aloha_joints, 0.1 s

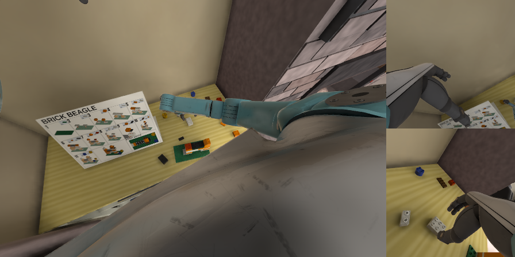R joints 41 15 -58 68 13 -107 133, 461 -232 788, 0 0 -100, -5 -100 0, 55, tips 15 12 124, 23 82 125, 7 82 125. L joints 98 -13 -37 63 26 -115 43, 542 -30 1323, 0 0 -100, -100 0 0, 96, tips 15 12 123, 21 -106 124, 4 -106 125. Torso joints 379. Base. Camera 100 -34 1416, 40 -25 -88, -53 -85 0
[1.714, -0.227, -0.642, 1.104, 0.462, -2.009, 0.759, 1.00, 0.015, 0.012, 0.123, 0.021, -0.106, 0.124, 0.004, -0.106, 0.125, 0.723, 0.264, -1.020, 1.180, 0.225, -1.862, 2.324, 0.58, 0.015, 0.012, 0.124, 0.023, 0.082, 0.125, 0.007, 0.082, 0.125, 0.379, 0.000, 0.000, 0.000]

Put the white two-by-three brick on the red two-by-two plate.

[1.714, -0.227, -0.641, 1.104, 0.462, -2.009, 0.759, 1.00, 0.015, 0.012, 0.123, 0.021, -0.106, 0.124, 0.004, -0.106, 0.125, 0.727, 0.227, -0.997, 1.103, 0.221, -1.853, 2.369, 0.58, 0.015, 0.012, 0.124, 0.023, 0.082, 0.125, 0.007, 0.082, 0.125, 0.379, 0.000, 0.000, 0.000]
